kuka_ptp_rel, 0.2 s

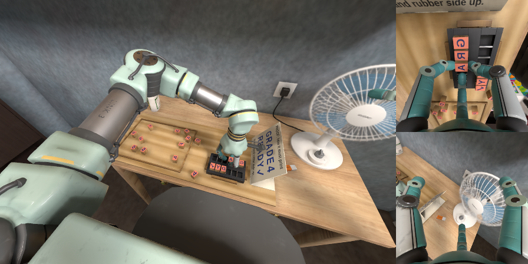R joints 49 73 0 135 -124 90 -77, 448 -315 388, 84 36 -41, 33 -93 -15, 142, tips 0 -82 147, 71 41 147, -71 41 147. L joints 99 10 -111 103 -110 83 -84, 439 -10 50, 2 1 -100, -88 -48 -3, 22, tips 0 20 147, 18 -12 147, -14 -8 145. Torso joints 271. Base. Head 16 47. Camera 102 20 547, 66 19 -73, 28 -96 0

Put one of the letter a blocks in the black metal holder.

L: PTP_REL {A1 -0.21, A2 -0.04, A3 -0.11, A4 -0.06, A5 -0.17, A6 -0.13, A7 0.10}
L: GRIP(18.9)
L: SET_thumb({thumb_x 0.0, thumb_y 3.2, thumb_z 1.0})
L: SET_index({index_x 3.0, index_y -3.1, index_z 1.6})
